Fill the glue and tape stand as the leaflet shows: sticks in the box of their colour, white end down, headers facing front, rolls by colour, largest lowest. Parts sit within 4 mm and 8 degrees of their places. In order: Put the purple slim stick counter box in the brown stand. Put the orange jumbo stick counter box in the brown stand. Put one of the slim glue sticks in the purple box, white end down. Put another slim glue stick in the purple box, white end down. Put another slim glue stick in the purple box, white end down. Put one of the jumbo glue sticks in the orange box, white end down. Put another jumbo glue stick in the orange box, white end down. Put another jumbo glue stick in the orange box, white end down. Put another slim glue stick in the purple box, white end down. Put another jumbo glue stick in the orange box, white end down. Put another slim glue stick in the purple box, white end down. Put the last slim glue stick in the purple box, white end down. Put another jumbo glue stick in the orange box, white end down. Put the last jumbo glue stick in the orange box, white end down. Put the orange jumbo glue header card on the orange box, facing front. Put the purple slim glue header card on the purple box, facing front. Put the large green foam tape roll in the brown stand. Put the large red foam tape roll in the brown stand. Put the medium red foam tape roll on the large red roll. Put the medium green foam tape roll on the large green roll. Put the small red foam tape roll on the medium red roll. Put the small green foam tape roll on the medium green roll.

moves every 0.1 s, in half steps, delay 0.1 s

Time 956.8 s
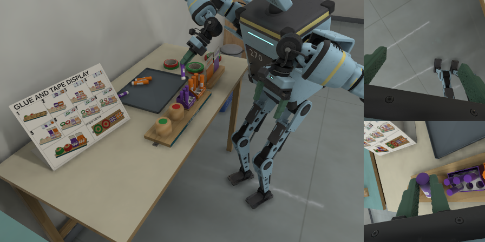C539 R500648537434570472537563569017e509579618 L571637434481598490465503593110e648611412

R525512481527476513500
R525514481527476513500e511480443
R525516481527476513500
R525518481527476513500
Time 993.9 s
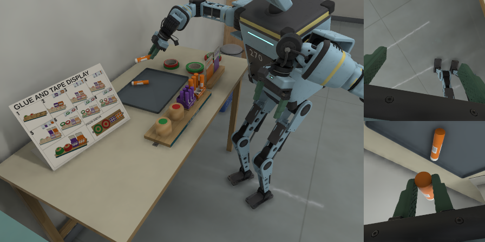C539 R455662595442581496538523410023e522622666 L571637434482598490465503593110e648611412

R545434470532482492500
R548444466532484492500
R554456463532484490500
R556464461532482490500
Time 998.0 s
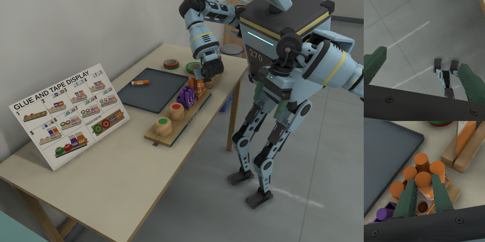C539 R520674552478564573596499529023e512592568 L571637434481598490465503593110e648611412

hold
R500502500
hold
hold
R500506500
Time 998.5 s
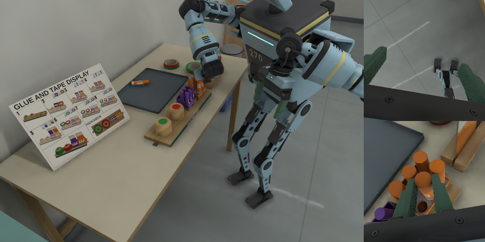C539 R520675552478564573596499529023e512593567 L571637434481598490465503593110e648611412

R500512500
R500514500
R500512500
R502510500
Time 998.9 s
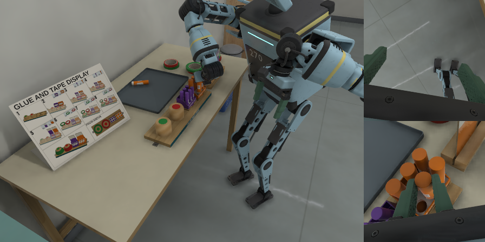C539 R520677552478564573596499529023e511595567 L571637434481598490465503593110e648611412

R502506500500500500510
R500504500500500500507
hold
hold
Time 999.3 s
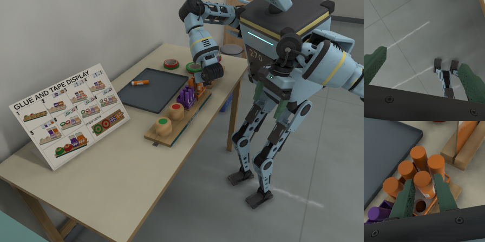C539 R520679552478564574596499529030e511596566 L571637434481598490465503593110e648611412

hold
hold
R502480494
R503460488
R502444498496504506500e511454514
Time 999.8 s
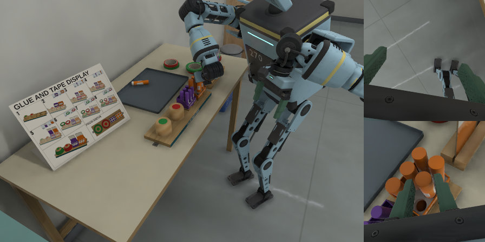C539 R520676551478564573596500529030e511595566 L571637434481598490465503593110e648611412

R499442514491508512500e508440536
R492456538483514519500e499442558
R485474559479518521500
R481482565477518523500
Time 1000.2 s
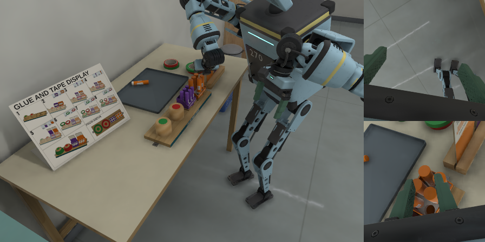C539 R520665556476569569597512521030e513584574 L571638434482598490465503594110e648611412

R479486561477518523500
R477488557477520523500
R472488553477522521500e486494595
R470490549477520521500e483510599
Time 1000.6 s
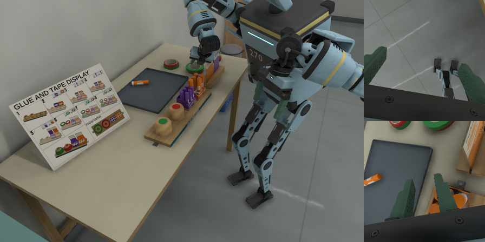C539 R515662569473576559595532502030e511576592 L571637434481598490465503594110e648611412

R468492548477520521500e485522599
R468492544477522519500e494518594
R466494540477522519500e498524592
R464496536477522519500e498536592
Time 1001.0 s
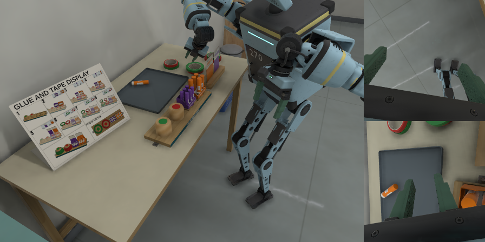C539 R508661579470582550588544480030e508580614 L571637434481598490465503594110e648611412

R462498534475524517500e506534588
R459498532475524517500e514526581
R457500528475522517500e512544580
R455502526477522515500
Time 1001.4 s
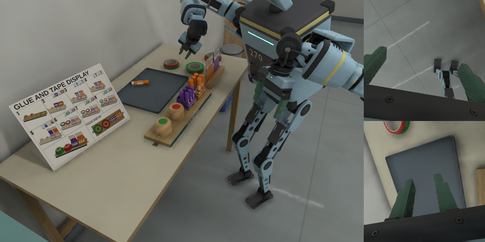C539 R499660586467586539576549457030e509586634 L571637434481598490465503594110e648611412

R453506524475524513500
R453510518475524513500e515548557
R453514516475524513500
R449520514475524513500
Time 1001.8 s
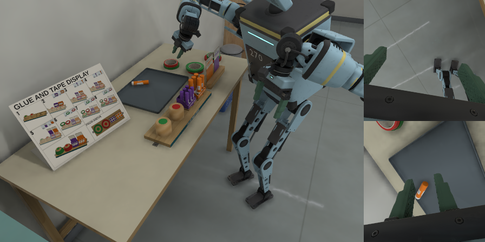C539 R489662591465589528561545435030e513597649 L571637434481598490465503594110e648611412

R446524511473524513500
R444530509473524511500
R442534505472524509500
R442542501472524507500
